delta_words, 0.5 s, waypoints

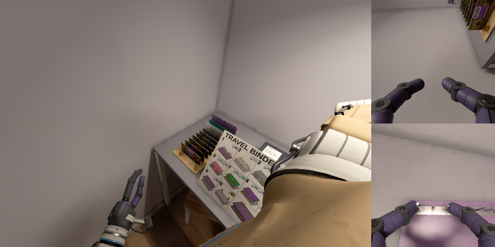R 617 624 341, 39 77 51, 80 -1 -60, 38, tips 0 -27 146, 0 27 146. L -153 438 252, 15 0 99, 0 100 0, 23, tips 0 20 146, 0 -20 147. Base. Head -40 39. Camera 667, 0 63 78, 100 0 0

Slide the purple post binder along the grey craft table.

R left 3 near 1 ccw 1 close 14t500500500i500499500 L right 0 open 1t500500500i500500500 B500500500 E501500
